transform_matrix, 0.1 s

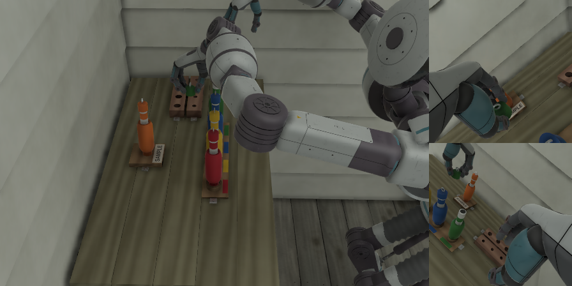R 593 -584 355, 0 1 -100, 96 27 0, 60, tips 21 18 153, 34 98 154, 9 98 154. L 772 -258 290, 1 0 -100, -98 18 -1, 24, tips 21 -35 153, 34 -80 154, 9 -80 154. Base. Camera 626 1314 1240, 3 -80 -60, -100 -4 0
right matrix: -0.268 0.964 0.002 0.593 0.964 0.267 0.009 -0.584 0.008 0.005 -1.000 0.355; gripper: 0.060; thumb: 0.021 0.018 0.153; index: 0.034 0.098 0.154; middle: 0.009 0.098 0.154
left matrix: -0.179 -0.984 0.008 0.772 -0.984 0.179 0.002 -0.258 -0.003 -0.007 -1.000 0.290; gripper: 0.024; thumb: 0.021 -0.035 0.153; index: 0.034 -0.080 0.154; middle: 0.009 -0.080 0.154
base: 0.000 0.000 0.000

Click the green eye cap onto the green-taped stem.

right matrix: -0.267 0.964 0.002 0.592 0.964 0.267 0.004 -0.590 0.003 0.003 -1.000 0.351; thumb: 0.021 0.017 0.153; index: 0.034 0.099 0.154; middle: 0.009 0.099 0.154
left matrix: -0.154 -0.988 0.007 0.747 -0.988 0.154 0.001 -0.305 -0.002 -0.007 -1.000 0.311; gripper: 0.009; thumb: 0.024 -0.060 0.145; index: 0.032 -0.067 0.151; middle: 0.008 -0.068 0.149
